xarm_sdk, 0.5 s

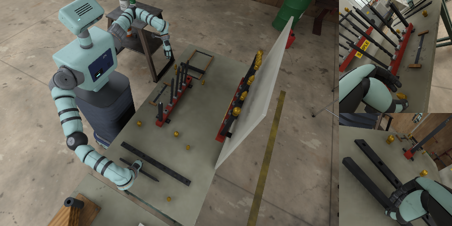R 552 -351 23, 0 0 -100, -2 100 0, 7, tips 13 30 104, 20 49 105, 5 49 105. L 300 418 141, 1 0 -100, -82 58 0, 24, tips 13 -21 104, 20 -57 105, 5 -58 105. Base. Camera 805 -524 1015, -24 49 -84, 88 48 4
right.set_servo_cartesian([552.5, -350.8, 22.9, 180.0, 0.0, -179.0])
right.set_gripper_position(70)
right.move_thumb(13.2, 30.0, 104.2)
right.move_index(19.9, 49.3, 104.9)
right.move_middle(5.1, 49.2, 105.1)
left.set_servo_cartesian([300.2, 417.8, 141.4, -179.8, 0.3, -125.3])
left.set_gripper_position(249)
left.move_thumb(12.8, -21.3, 103.9)
left.move_index(19.7, -57.2, 105.0)
left.move_middle(5.0, -57.9, 104.8)
base.move(0.0, 0.0, 0.0)

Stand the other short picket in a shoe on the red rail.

right.set_servo_cartesian([507.7, -332.6, 111.2, 180.7, 9.2, -178.6])
right.set_gripper_position(0)
right.move_thumb(15.3, 49.0, 96.4)
right.move_index(18.2, 39.7, 101.3)
right.move_middle(4.6, 39.7, 100.4)
left.set_servo_cartesian([299.3, 417.8, 141.6, -179.8, 0.3, -125.3])
left.set_gripper_position(246)
left.move_thumb(12.9, -21.7, 104.0)
